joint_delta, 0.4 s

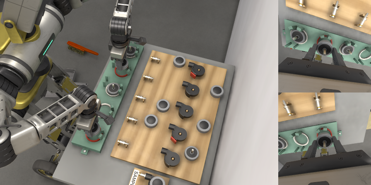R joints 131 47 -125 126 -69 73 -115, 342 -179 89, 0 0 -100, 5 -100 0, 51. L joints 105 43 -95 124 102 -88 84, 341 131 88, 0 0 -100, 6 -100 0, 51. Torso joints 350. Base. Camera 670 -626 1174, -17 50 -85, 95 32 0

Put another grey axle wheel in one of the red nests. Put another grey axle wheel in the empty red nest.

R459494481507449465519488 L463500475509449527507488 B500500500
